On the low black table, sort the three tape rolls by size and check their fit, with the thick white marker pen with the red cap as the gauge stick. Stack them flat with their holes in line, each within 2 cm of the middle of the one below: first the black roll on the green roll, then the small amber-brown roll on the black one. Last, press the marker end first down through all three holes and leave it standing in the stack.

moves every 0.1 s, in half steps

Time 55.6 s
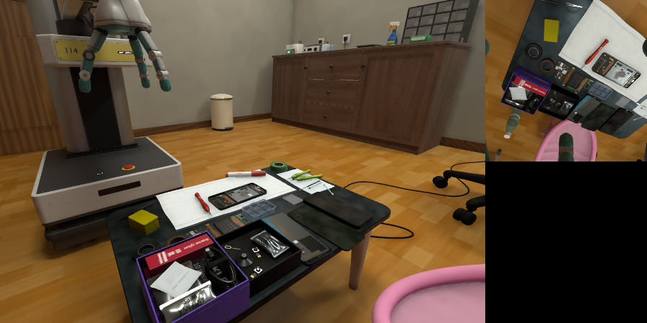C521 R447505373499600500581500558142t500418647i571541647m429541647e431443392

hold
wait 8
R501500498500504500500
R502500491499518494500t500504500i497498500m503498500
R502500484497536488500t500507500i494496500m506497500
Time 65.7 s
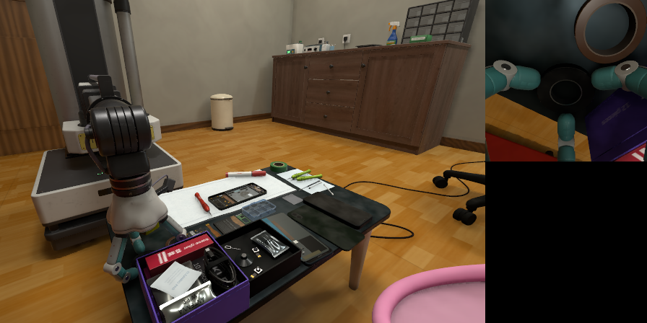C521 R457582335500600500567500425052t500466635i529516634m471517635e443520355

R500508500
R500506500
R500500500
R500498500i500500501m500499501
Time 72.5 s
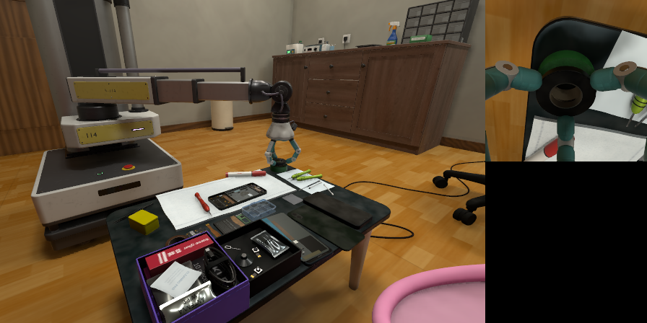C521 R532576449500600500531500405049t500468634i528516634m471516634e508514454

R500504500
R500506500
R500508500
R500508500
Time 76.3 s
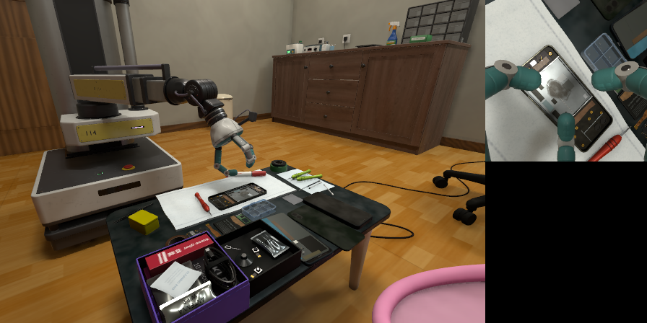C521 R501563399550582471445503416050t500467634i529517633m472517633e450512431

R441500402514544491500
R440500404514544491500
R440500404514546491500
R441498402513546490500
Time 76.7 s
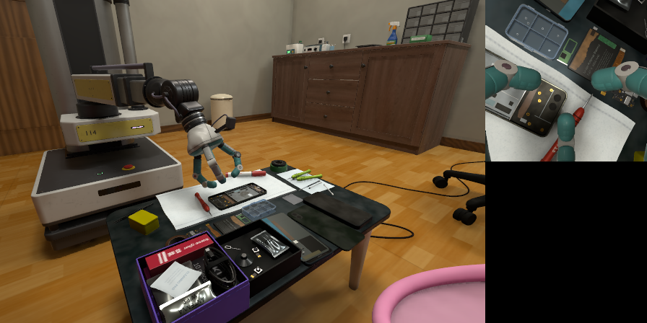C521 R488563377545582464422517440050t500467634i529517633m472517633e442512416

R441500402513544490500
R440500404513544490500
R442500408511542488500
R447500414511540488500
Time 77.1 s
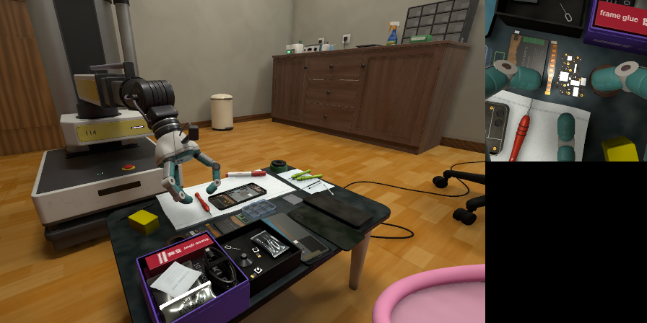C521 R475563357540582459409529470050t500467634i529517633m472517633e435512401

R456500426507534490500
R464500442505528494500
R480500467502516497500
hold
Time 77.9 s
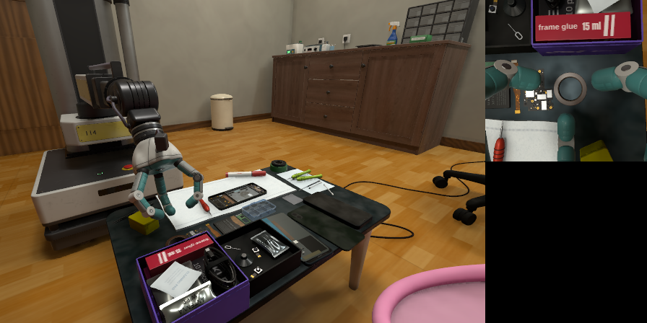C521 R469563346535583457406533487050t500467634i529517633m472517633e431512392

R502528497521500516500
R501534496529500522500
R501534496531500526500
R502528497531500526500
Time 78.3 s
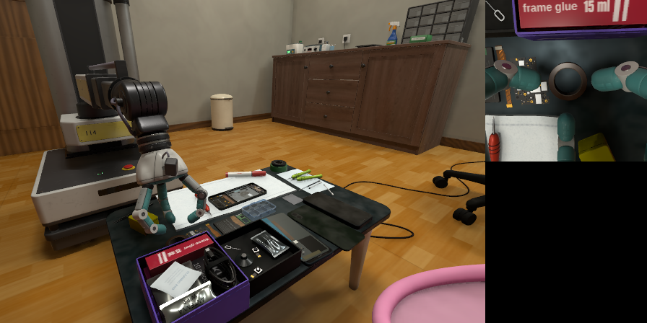C521 R469571346520595475402519493050t500467634i529517633m472517633e439512382

R502522497531500526500
R502516497530500523500
R502510497525500519500
R502504497519500517500
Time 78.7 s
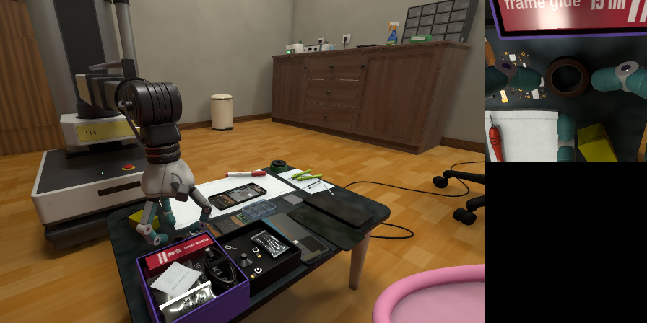C521 R469574346505600495400504495050t500467634i529517633m472517633e449512369

R501502498515500514500
hold
hold
hold
hold
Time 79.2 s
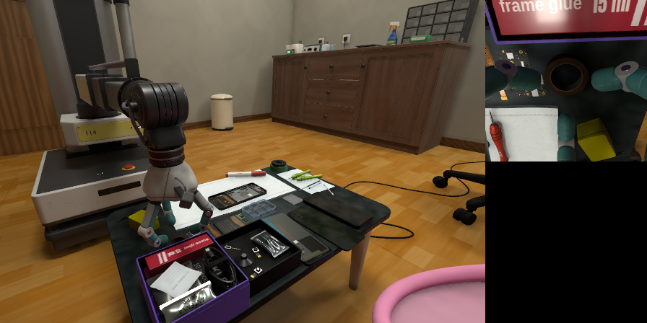C521 R469574346500600500400500495050t500467634i529517633m472517633e453512365

R500504500
R500518500e501518496
R500534500e501534496
R500542500e501542496
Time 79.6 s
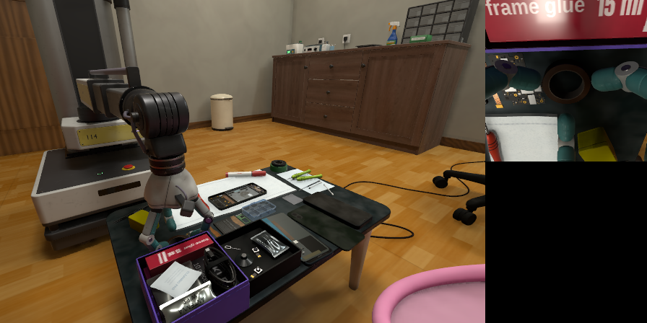C521 R469579346500600500400500495050t500467634i529517633m472517633e453516365

R500536500e502536497
R500520500502500501500e502520497
hold
hold
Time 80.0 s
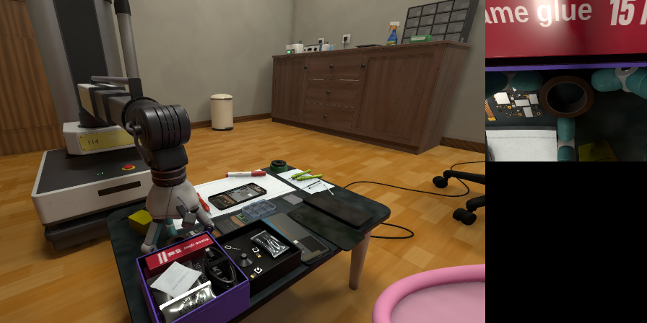C521 R469583346500600500400500495050t500467634i529517633m472517633e453521365

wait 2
Rt500502499i498499499m502499499
Rt500505499i495497499m505497499
hold
Rm504497500
Rt500499500i498499499m502499499
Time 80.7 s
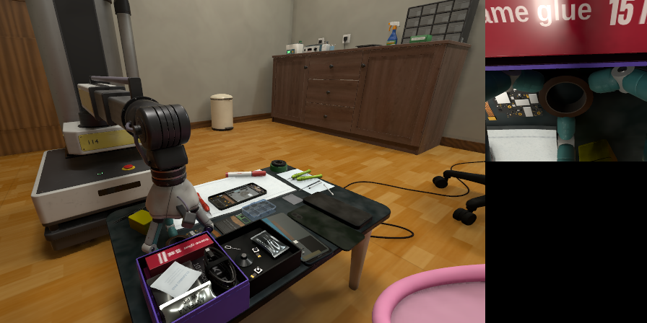C521 R469582346500600500400500495044t500470633i526515633m474515633e453521365

Rt500501499i495497497m505497497
Rt500502499i494496497
Ri495497497
Rt500503499
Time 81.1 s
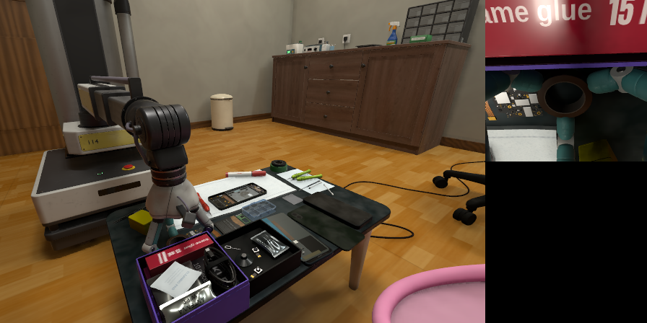C521 R469582346500600500400500495044t500469633i526514632m475514632e453521365

Ri495498498
hold
hold
R500488500e500490500
R500472500e500474500
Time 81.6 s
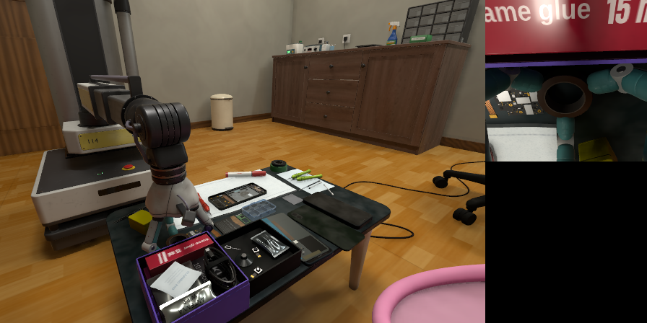C521 R469582346500600500400500495043t500469633i525514632m475514632e453520365

R500462500e500462500
R500464500e500464500
R500476500e500476500
hold
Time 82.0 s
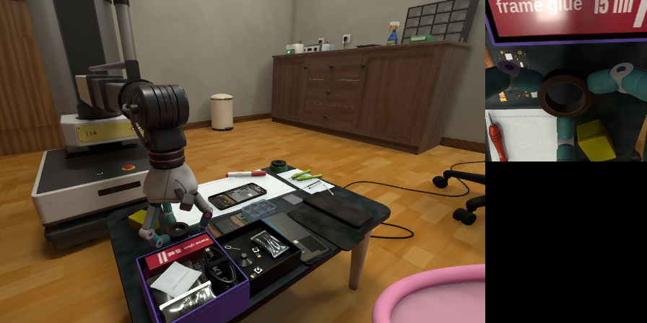C521 R469574346500600500400500495043t500469633i525514632m475514632e453513365

hold
hold
hold
R502498504487498490500
R503494510474496478500
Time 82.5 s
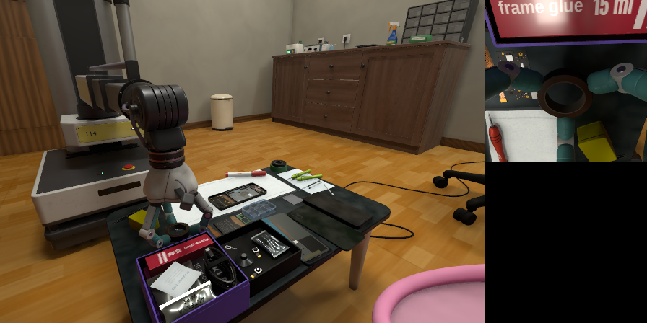C521 R469575346502600497400502495043t500469633i525514632m475514632e452513367

R502486517466494472500
R506476522460490470500
R515468534460484470500
R522464547462478474500
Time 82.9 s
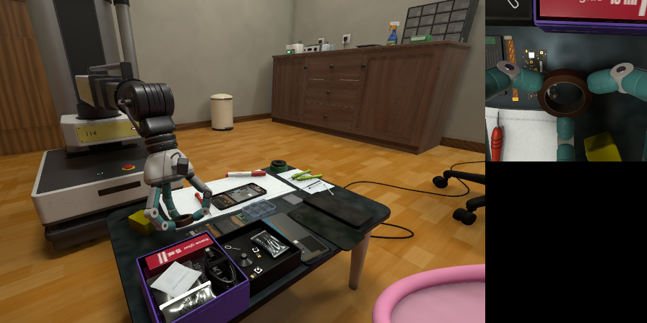C521 R471570351525593471404521484043t500469633i525514632m475514632e440513386

R534464564466470482500
R545468580470462490500t500503498i496497499
R551478589476456499500
R554488594481454505500
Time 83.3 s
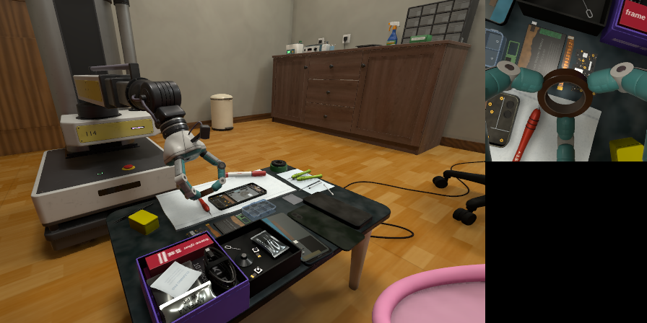C521 R481563367542582461414522454044t500469633i526514632m475514632e437513407

R559496598483452509500
R560500599484452511500
R559502600484452511500
R559502600484450511500
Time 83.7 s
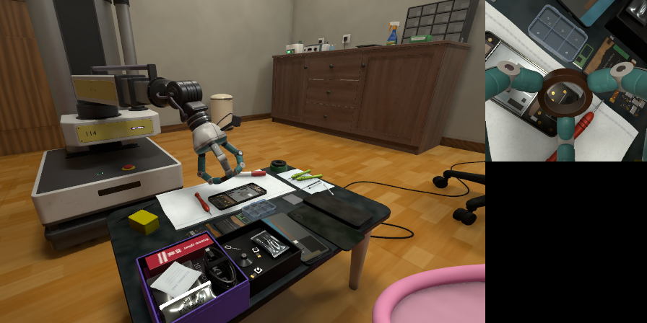C521 R494563388548581467435508424044t500469633i526514633m475514632e444513423

R559500600484450511500
R559500598484452511500
R559500598483452509500
R560502599483452509500i495498498m503497499
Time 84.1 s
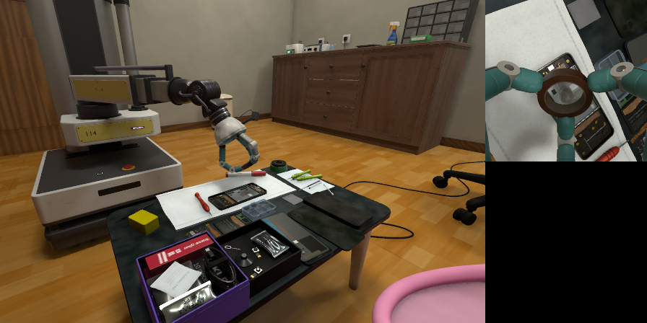C521 R507563410552582475467492406044t500469633i526514633m475514632e453513436

R559500600482452507500
R559500598482452507500
R555500592484454505500
R551502584486458505500
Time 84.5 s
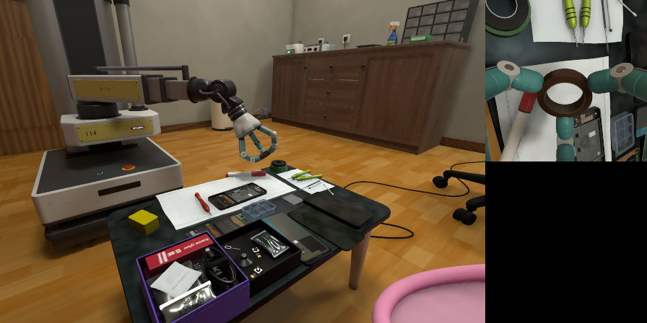C521 R518563429555582482498479402044t500469633i525514632m474514632e462513450

R542500570489466504500
R533500553490474503500
R517500528494486501500
R504500508
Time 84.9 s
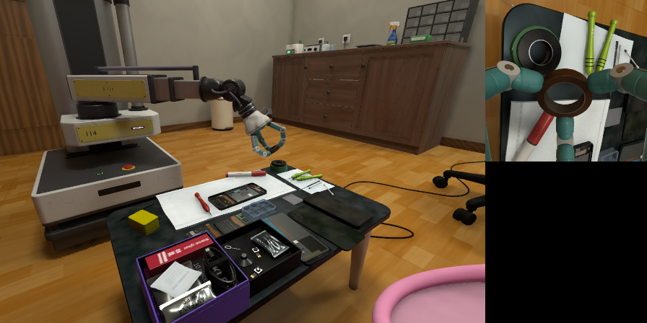C521 R527563443556582487522471407044t500469633i525514632m474514632e469513457

R499500502501498498500
R500500500
hold
hold
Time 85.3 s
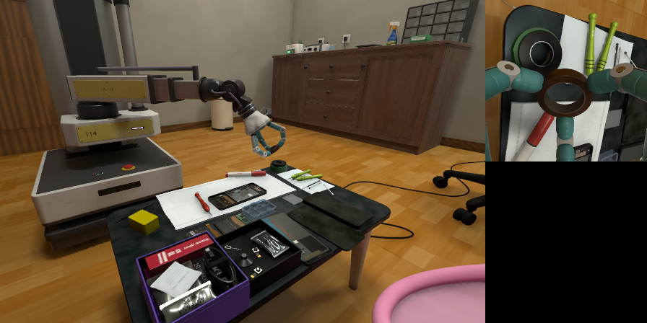C521 R527563443557582488523471407044t500469633i525514632m474514632e468513456

hold
Ri496497498m505498498
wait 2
R512514511503500515500
R524530521507500528500
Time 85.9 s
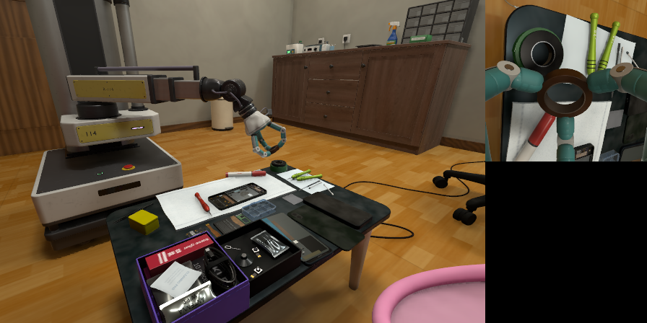C521 R527565444553584489524473407044t500469633i525514632m474514632e471513457

R530536523506500535500
R524534518508500539500
R517528513510500540500
R511522508508500539500
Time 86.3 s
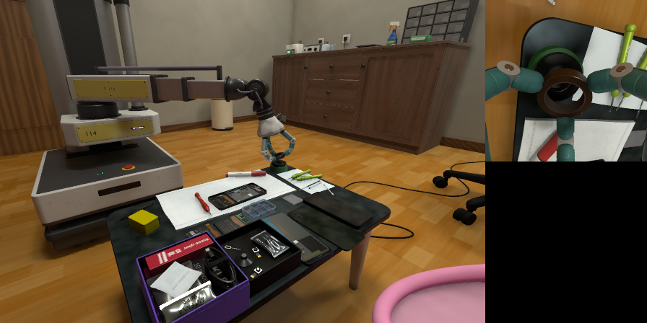C521 R532572449528596494529486405044t500469633i526514632m474514632e491513457

R508516503508500536500
R504510501507500533500
R503506500506500525500
R503502500504500518500
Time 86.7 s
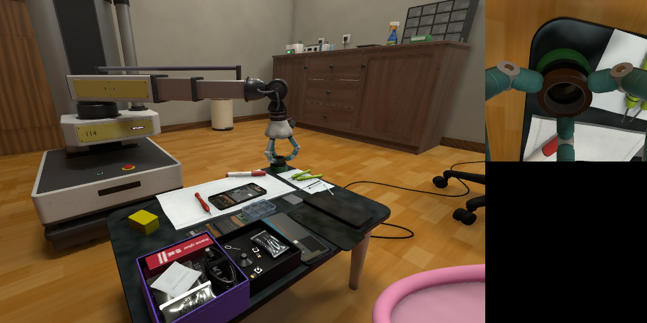C521 R533574449505600499531498405044t500469633i526514632m474514632e505513454

R503500500502500511500
hold
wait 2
R500500500
R500502500
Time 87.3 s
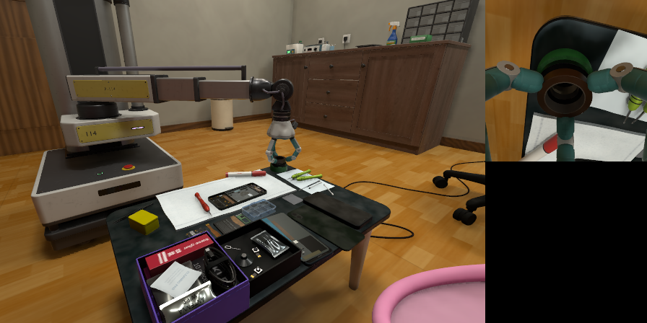C521 R533575449500600500531500405044t500469633i526514632m474514632e509513454

R500504500
R500506500
R500508500
R500508500
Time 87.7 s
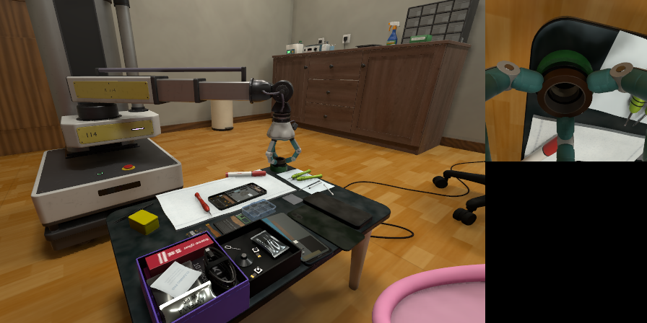C521 R533576449500600500531500405044t500469633i526514632m474514632e509514454

R500506500
R500498500
hold
hold
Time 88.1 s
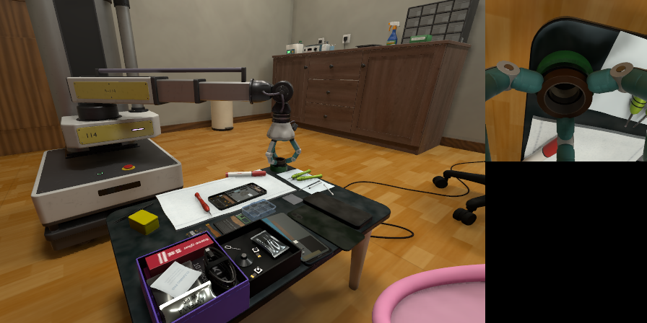C521 R533576449500600500531500405044t500469632i526514632m475514632e509514454

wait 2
Rt500502500i498499499m502498499
Rt500501500i499500500m501500500
Rt500500501i501500500m499500500
Rt500499500i501500500m499501500
Rt500499501i501500500
hold
R500498500
R500490500e498490499
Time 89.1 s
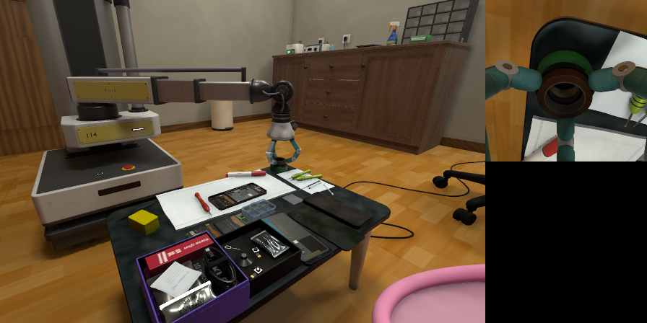C521 R533576449500600500531500405047t500468633i527515632m473515632e509514454

R500480500e498480499
R500474500e497474500
R500480500e497482500
hold
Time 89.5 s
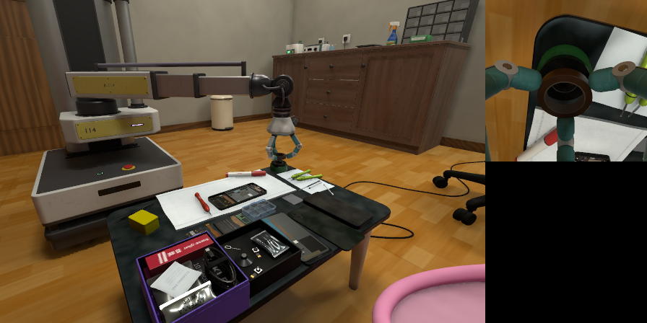C521 R533571449500600500531500405047t500468634i527515632m473515632e509510454

hold
hold
hold
R494500498495486486500t500503499i497499500m503499500
R491496496488470476500t500505499i495499500m504498500
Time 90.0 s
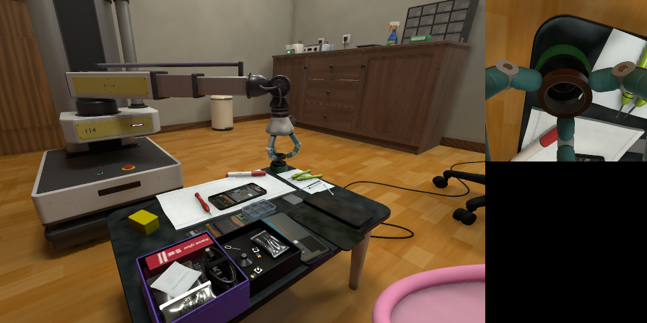C521 R532571449506600498538495408045t500469633i527514633m474515632e506510454

R485490493477458470500i498500500
R485484493470452470500t500506497i490495495m510495495
R484480495463452477500t500513493i481488487m519489487
R486478495458452486500t500517490i477486483m523486483
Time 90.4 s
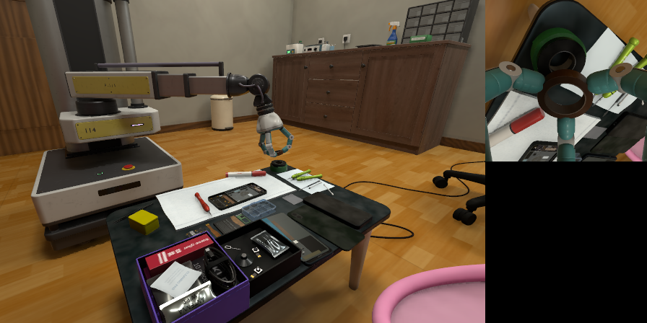C521 R530568447528594481564467431042t500471633i525513631m475514632e489510461

R488482493459452501500t500515492i479488486m521488486
R489488492459452514500t500514492i481490488m520489487
R489492492461452525500t500514493i481490489m519489488
R488494493465454533500i482490489
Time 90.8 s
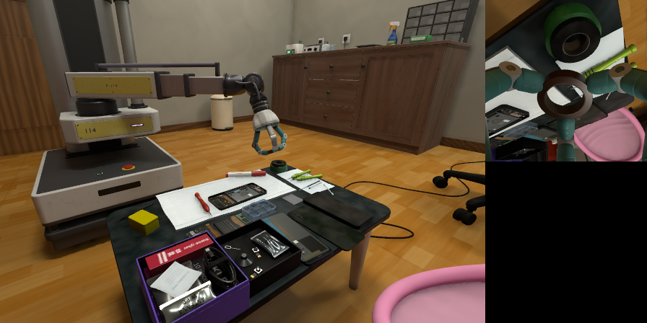C521 R527565445527589464587462470042t500471633i524513631m475514632e485510469

R489494492468454536500t500513493
R489492492470454540500
R489492492474456543500i482490490m518490489
R489494492479456547500
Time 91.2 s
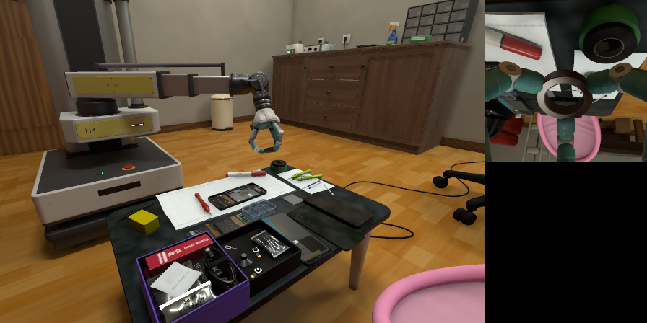C521 R524564442514587453599489508042t500471633i524513631m475514632e490510473

R490494490482458549500
R490494490486458552500
R490494490490458553500
R490492490494460554500
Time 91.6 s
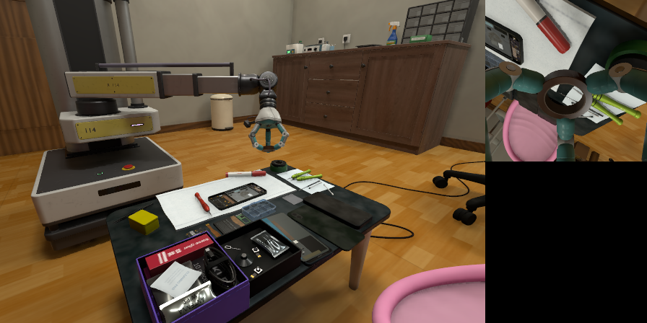C521 R521562440496585447588528539042t500471633i524513631m475514632e498510474

R490494490500462556500
R490494490506462555500
R490498490513462553500
R490500490521462551500
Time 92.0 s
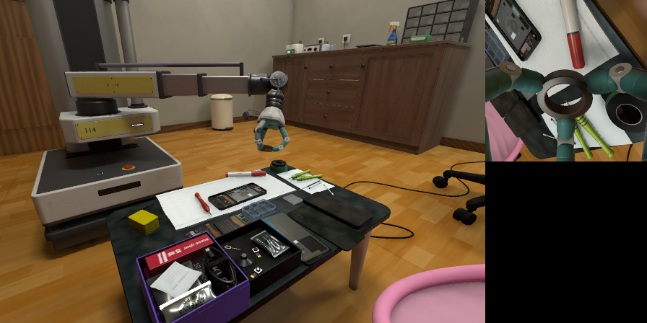C521 R519561438478583449556554563042t500471633i524513631m475514632e507510472

R491506488528460549500
R490508487533460543500
R487508487539460538500
R488508489542460534500
